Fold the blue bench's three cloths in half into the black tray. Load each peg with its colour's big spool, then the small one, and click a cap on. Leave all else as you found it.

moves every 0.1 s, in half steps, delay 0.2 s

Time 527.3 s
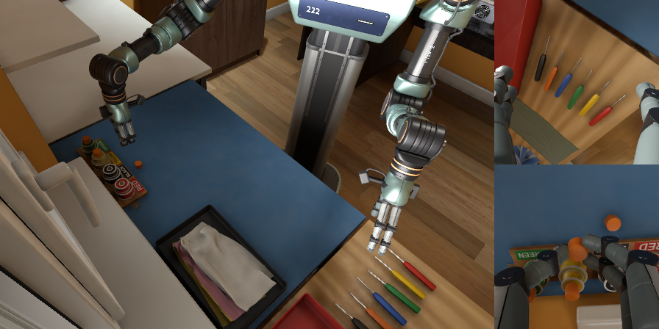C551 R411687425494600495567500426012t500484645i512514646m488513646e455630498 L580668342485591463534540585126t500575645i512426647m488426647e614651430

R493490449498480502500
R493492451500480502500
R493494453500482502500
R491494455500486500500
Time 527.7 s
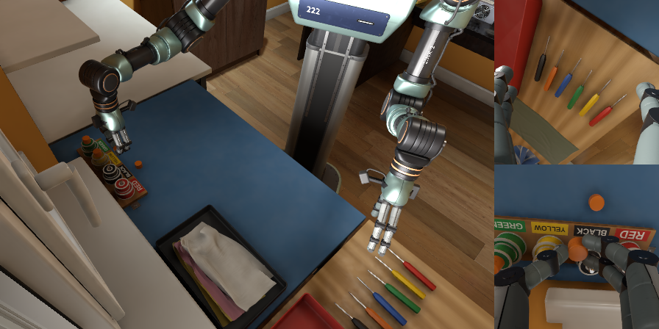C551 R409685413494600493578500437012t500484645i512514646m488513646e457631485 L580668342485592463534540585126t500575645i512426647m488426647e614651430

R490496461500490500500
R490498471500494502500
R491502481
R493500492
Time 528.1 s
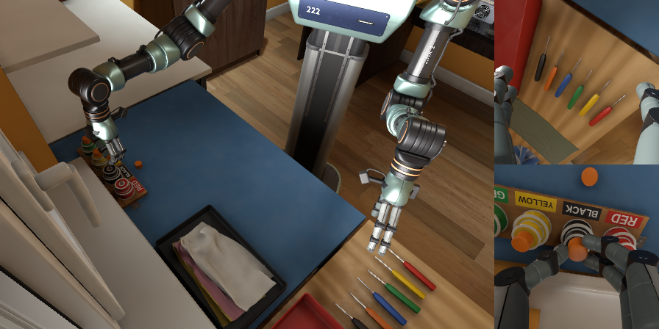C551 R407685404496600493584500445012t500484645i512514646m488513646e458629472 L580668342485592463534540585126t500575645i512426647m488426647e614651430

R498500498
R500500500
hold
hold
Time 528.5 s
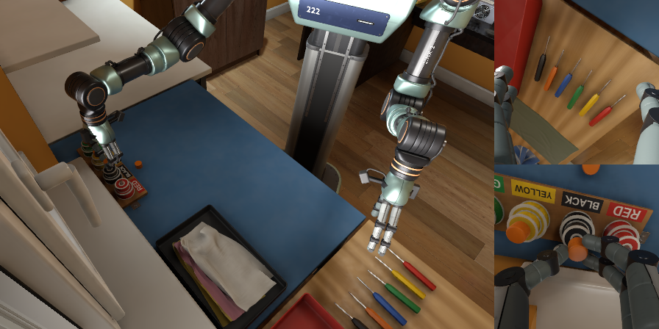C551 R405685402495600493584501446012t500484645i512514646m488513646e459628469 L580668342485591463534540585126t500575645i512426647m488426647e615651430

hold
R502498502498500500500
R502500502
R500502502i500495499m500491497
R502502500498500500500
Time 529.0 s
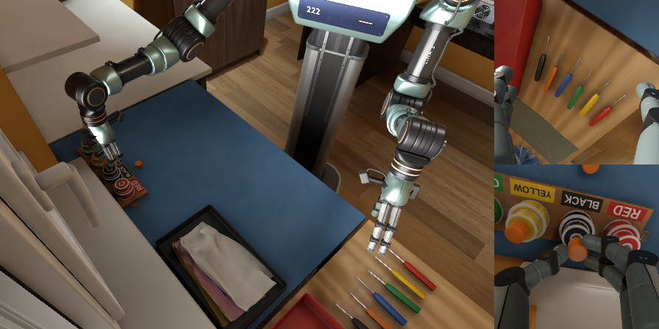C551 R405686402495600492584500446012t500484645i512514646m488513646e459628469 L580668342485592463534540585126t500575645i512426647m488426647e615651430

R502502500
R502504502
R502502502
R502502502
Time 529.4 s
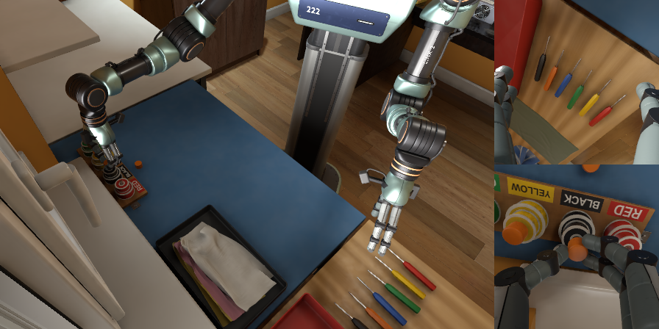C551 R405687402495600491584499446012t500484645i512514646m488513647e459628469 L580668342485592463534540585126t500575645i512426647m488426647e615651430

R502504502
R502504500
R502502500
hold
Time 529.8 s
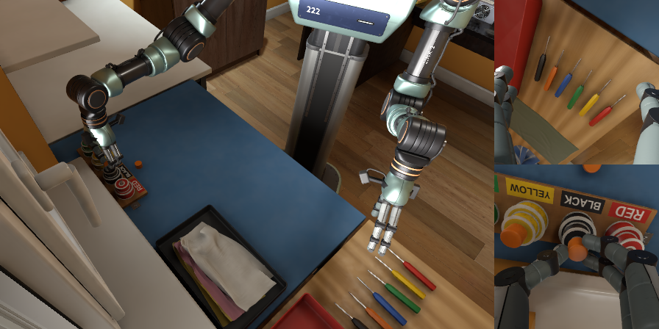C551 R405688402495600491584499446012t500484645i512514646m488513647e459628469 L580668342485591463534540585126t500575645i512426647m488426647e615651430

hold
R502498502t500509497i500494498m500489496
R502500502t500513495i500491497m500487495
R502502502i500491496m500486494
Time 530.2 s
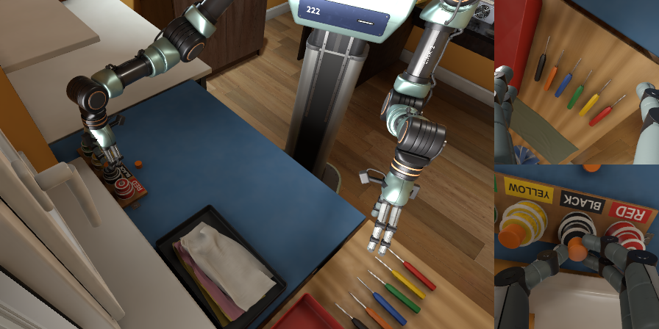C551 R405689402495600491584499446012t500484645i512514646m488513647e459628468 L580668342485591463534540585126t500575645i512426647m488426647e615651430

R504502502t500514494
R504502502
R502504500i500492497
R502506500t500515494i500491497m500486494
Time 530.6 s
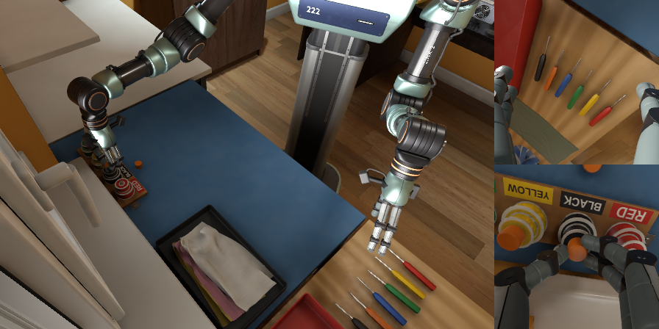C551 R405689402495599491584500446011t500484645i512513646m488512646e459628468 L580668342485592463534540585126t500575645i512426647m488426647e615651430

R502506502t500517493i500489496m500484493
R502508502t500519491i500488495m500483492
R502510502t500520491i500487495m500482492
R502512502
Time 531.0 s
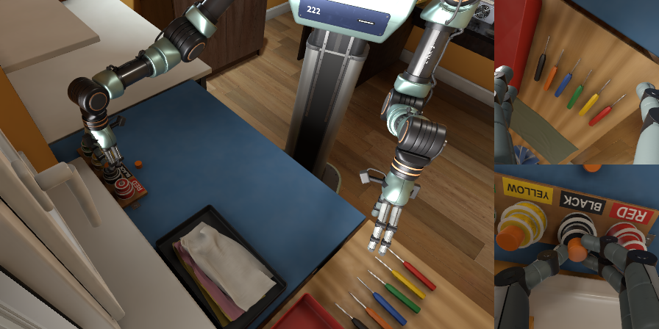C551 R405690402495599491584500446011t500484645i512513646m488512646e459628468 L580668342485591463534540585126t500575645i512426647m488426647e615651430

hold
hold
hold
R502508502
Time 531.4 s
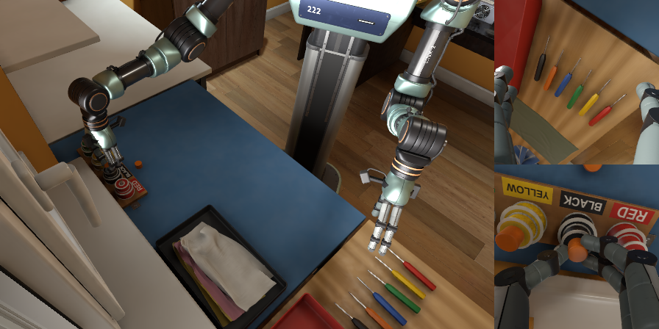C551 R405690402495599491584500446011t500484645i512512645m488512646e459628468 L580668342485591463534540585126t500575645i512426647m488426647e615651430

R502506502
R502504502
R502502502
R502500502
R502498502
R502496502
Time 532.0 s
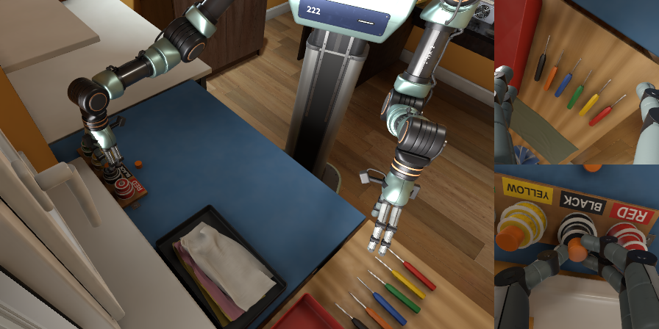C551 R405690402495599491584500446011t500484645i512512645m488512646e459628468 L580668342485591463534540585126t500575645i512426647m488426647e615651430

R502494502
Rt500514494i500492497m500486494
hold
Rt500513495
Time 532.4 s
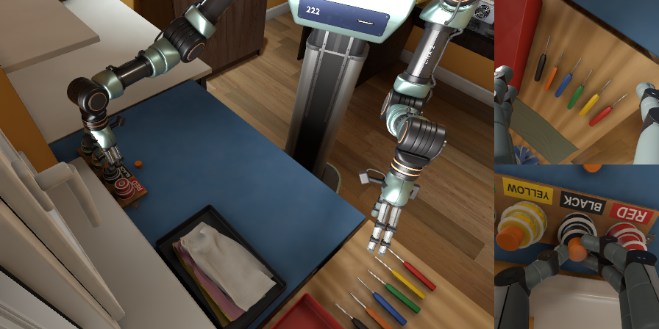C551 R405690402495600491584499446011t500484645i512512646m488512646e459628468 L580668342485592463534540585126t500575645i512426647m488426647e615651430

Ri500492497
Rt500516493i500491496m500485493
Rt500513495i500492497m500488495
Rt500504498i500497499m500496498
Rt500499500i500501500m500501500
Rt500498500i500502500m500502500
Rt500497500i500503500m500503500
Rt500496500i500504500m500504500
Rt500491500i500512500m500512500
Rt500493500i500510500
Rt500495500m500508500
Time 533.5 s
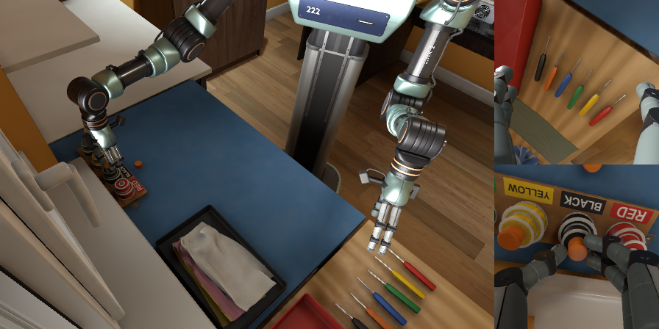C551 R405689402495599491584500446018t500480645i512516646m488516647e459628468 L580668342485592463534540585126t500575645i512426647m488426647e615651430

Rt500498500
hold
hold
R504492500
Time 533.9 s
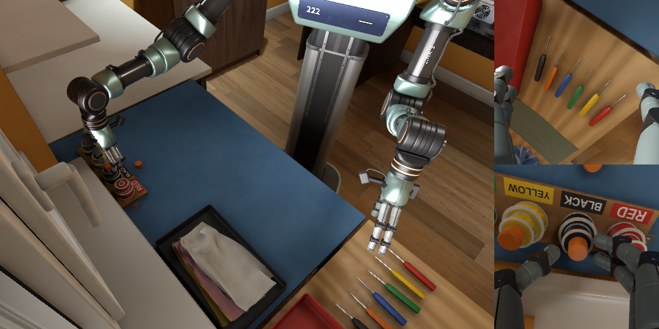C551 R405689402495600491584499446036t500473645i512526646m488526647e459628468 L580668342485592463534540585126t500575645i512426647m488426647e615651430

R504486500
R504478502
R504474504
R508478506
R511488511
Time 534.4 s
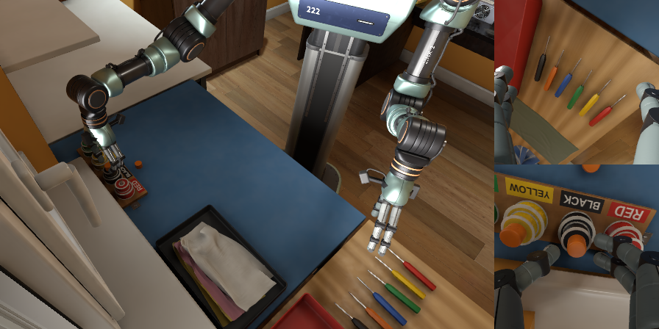C551 R405687402495600491584500446036t500473645i512526646m488526647e459628469 L580668342485592463534540585126t500575645i512426647m488426647e615651430

R523496521502498500500
R532500530
R536504532
R536508532
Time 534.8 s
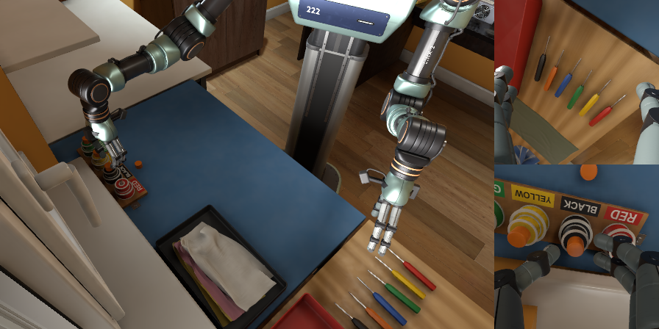C551 R408685404495600492584500446036t500473645i512526646m488526647e459630473 L580668342485592463534540585126t500575645i512426647m488426647e615651430

R534514532
R532518528
R528524526
R523526521
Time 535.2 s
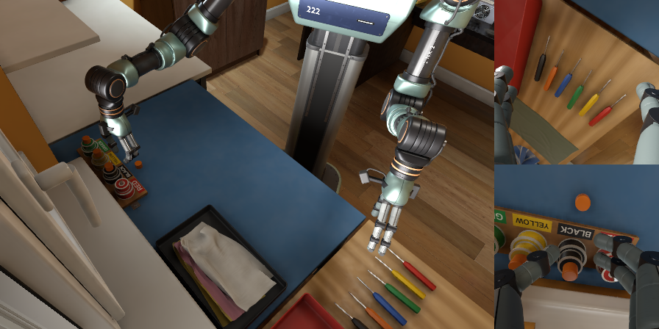C551 R415687411495600492584500447036t500473645i512526646m488526647e460634483 L580668342485592463534540585126t500575645i512426647m488426647e615651430

R519532517
R515534513
R509526509
R506516504
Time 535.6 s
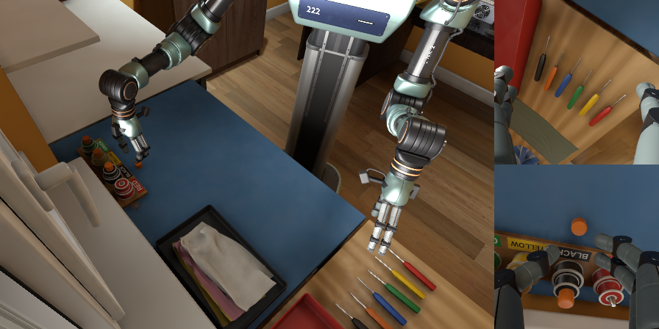C551 R420693416495600492584500446036t500473645i512526646m488526647e462636489 L580668342485592463534540585126t500575645i512426647m488426647e615651430

R504506502
hold
hold
hold
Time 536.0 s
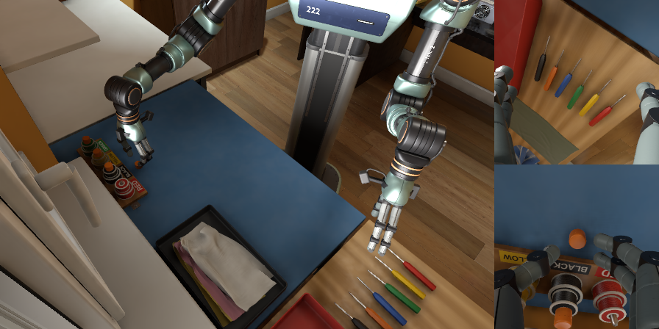C551 R421698417495600492584500447036t500473645i512526646m488526647e464637490 L580668342485592463534540585126t500575645i512426647m488426647e615651430

R500500500
R500502500
R502508500
R502512502
R502514502
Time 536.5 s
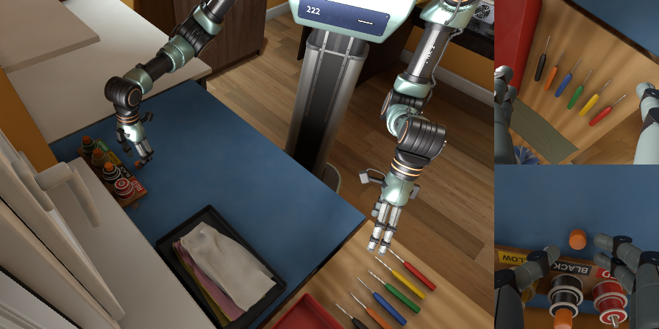C551 R421698416495600492584500447036t500473645i512526646m488526647e464637490 L580668342485591463534540585126t500575645i512426647m488426647e615651430

R502516502
R504516500
R504514502
R502510502
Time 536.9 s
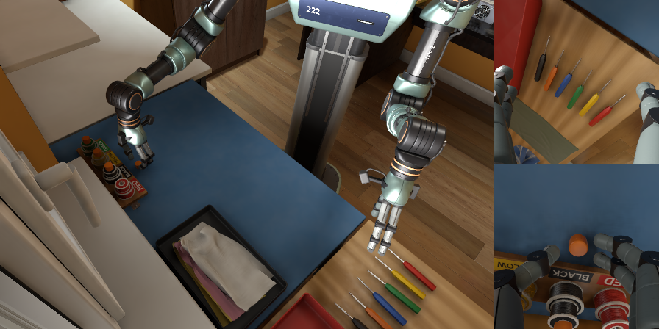C551 R421702417495600492584500446036t500473645i512526646m488526647e465638489 L580668342485591463534540585126t500575645i512426647m488426647e615651430

R500504502
R500500500
hold
hold
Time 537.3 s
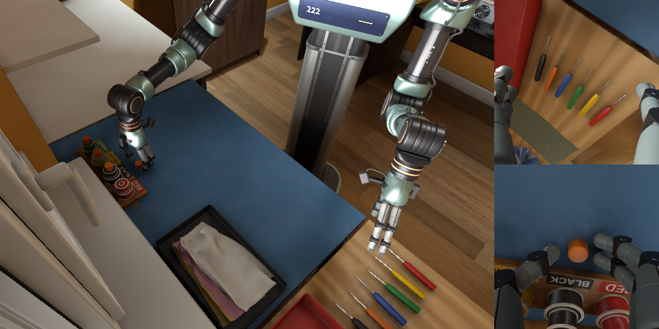C551 R421704417495600492585500447036t500473645i512526646m488526647e466639489 L580668342485591463534540585126t500575645i512426647m488426647e615651430

hold
Rt500505500i500496500m500495500
hold
Ri500496500m500495500
Rt500505500i500496500m500495500
Rt500505500i500496500m500495500
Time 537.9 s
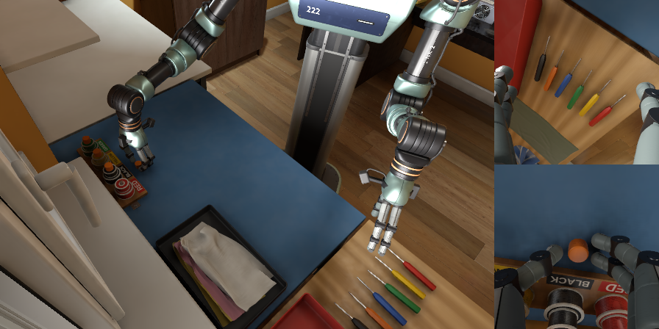C551 R421704417495600492584500446029t500477645i512523646m488522647e466639488 L580668342485592463534540585126t500575645i512426647m488426647e615651430

Ri500496500m500495500
Rt500505500i500496500m500495500
Rt500505500i500496500m500495500
Rt500502500i500496500m500495500
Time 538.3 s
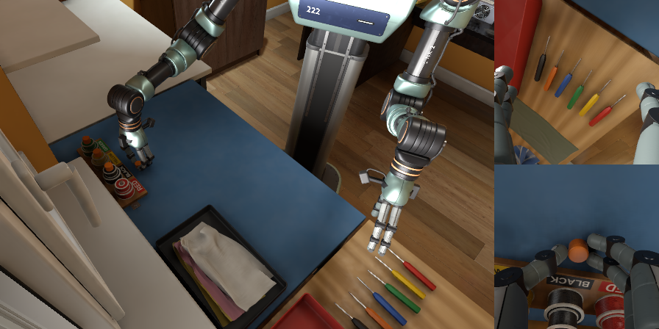C551 R421704417495600492584500446019t500482645i512519646m488517647e466639488 L580668342485592463534540585126t500575645i512426647m488426647e615651430

Rt500499500i500496501m500500499
Ri500496500m500500499
R502498502i500495500
Rt500502499i500499499m500498499
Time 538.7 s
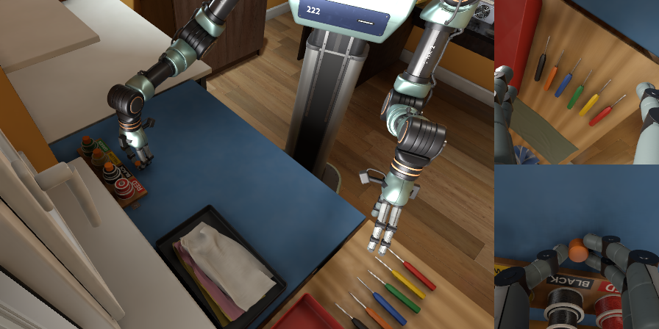C551 R421704417495600492584500447016t500483646i512515647m488516647e466639488 L580668342485591463534540585126t500575645i512426647m488426647e615651430

Rt500507498i500497499m500495499
Rt500509497i500496498m500494498
Rt500510497i500494498m500493498
hold
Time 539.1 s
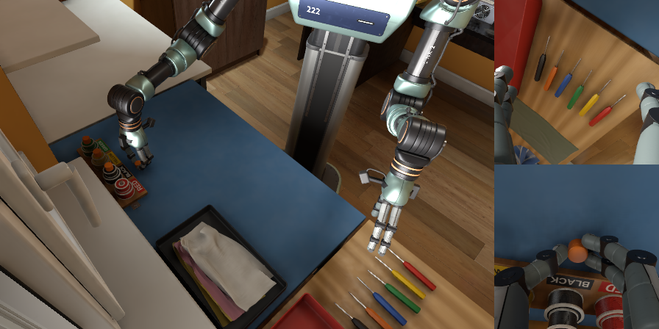C551 R421704417495600492584500446014t500483645i512513647m488516646e466639489 L580668342485592463534540585126t500575645i512426647m488426647e615651430

Ri500493498m500492498
hold
hold
R502494500
R502488500
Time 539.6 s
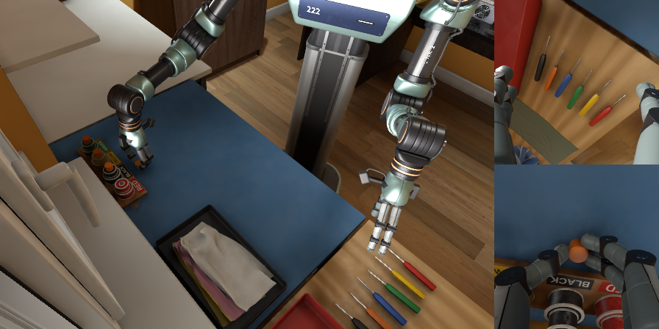C551 R421704417495600492584500446012t500484645i512513647m488515647e466639489 L580668342485591463534540585126t500575645i512426647m488426647e615651430

R502480500
R504474500
R504468498
R504466494
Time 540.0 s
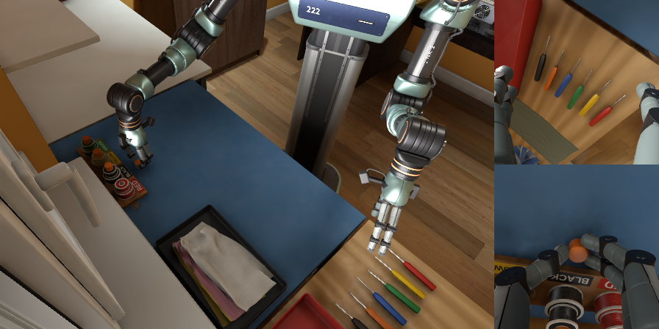C551 R421702416495600492584500446012t500484646i512513647m488515647e465638489 L580668342485592463534540585126t500575645i512426647m488426647e615651430

R503464488
R505464480
R506464472
R506464464
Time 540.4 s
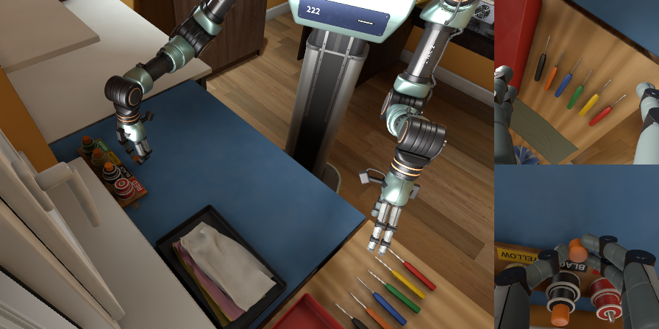C551 R421696415495600492584500446012t500484646i512513647m488515647e464637489 L580668342485591463534540585126t500575645i512426647m488426647e615651430

R504468462
R502472462
R500476460
R496480460
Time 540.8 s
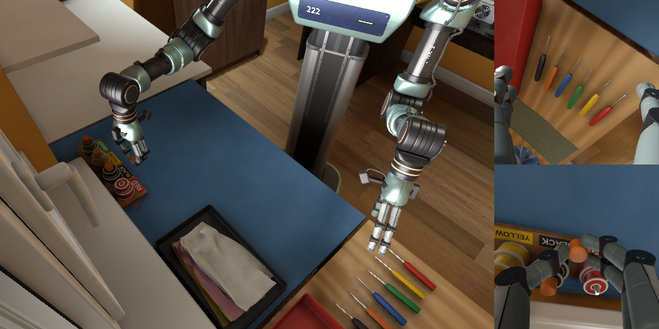C551 R422689408495600492584500446012t500484646i512513647m488515647e464637482 L580668342485592463534540585126t500575645i512426647m488426647e614651430

R495484458
R493490457
R489494457
R486498463
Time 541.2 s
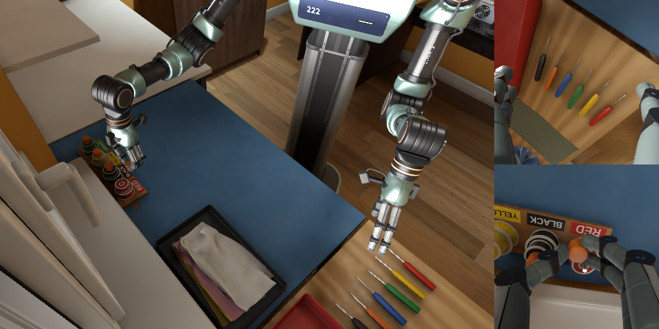C551 R421685399495600492584500446012t500484646i512513647m488515647e465635471 L580668342485591463534540585126t500575645i512426647m488426647e614651430

R486500471
R489502481
R495502492
R496500498
